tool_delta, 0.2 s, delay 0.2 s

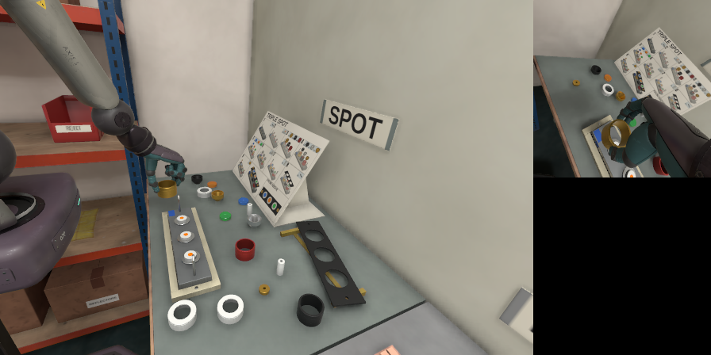R -258 335 622, 0 100 1, 57 -1 82, 45, tips 15 15 124, 24 75 125, 6 75 125, -9 41 57, -21 41 52. Base. Camera 472, 3 43 90, 100 -7 0

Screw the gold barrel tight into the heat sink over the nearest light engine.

R452502544500500493485t502523495i498488498m500489497r499501499l500501498 B500500500
